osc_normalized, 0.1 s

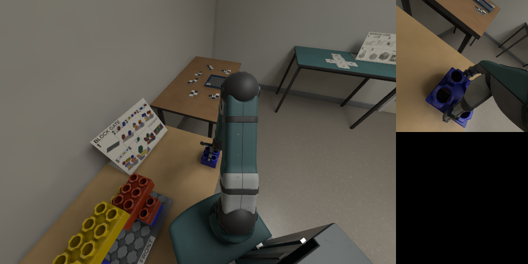R 437 -145 71, -4 28 -96, 71 -67 -22, 96, tips 15 -12 123, 21 106 124, 4 106 125. Base. Camera 11 141 856, 60 -27 -75, -41 -91 0

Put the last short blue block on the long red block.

[0.000, 0.000, 0.000, 0.000, 0.000, 0.000, -0.77, 0.000, 0.028, 0.003, 0.000, -0.017, 0.000, 0.000, -0.013, 0.000, 0.000, 0.000, 0.000]
